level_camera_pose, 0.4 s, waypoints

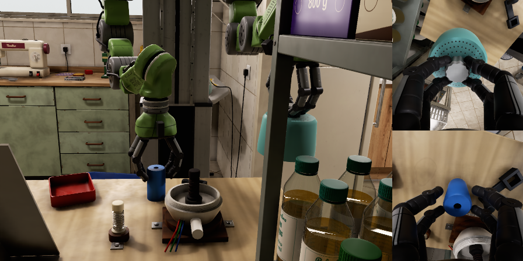R -88 340 808, 0 100 0, 94 0 33, 44, tips 19 -30 146, 18 30 146, -18 30 147, -18 -30 147. L 200 158 728, 0 100 0, -53 0 85, 18, tips 19 16 146, 18 -18 146, -18 -15 146, -18 13 145. Base. Camera 409, 1 28 96, 100 -2 0
R478585452500600500594500533044t500500500i500500500m500500500r500500500 L550539432500600500447500585018t500500500i500500500m500500500r500500500 B500500500

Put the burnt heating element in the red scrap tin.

R478580451500600500594500533044t500499499i500500499 L550539432500600500447500585003t498473485i505537479m505534481r505469482
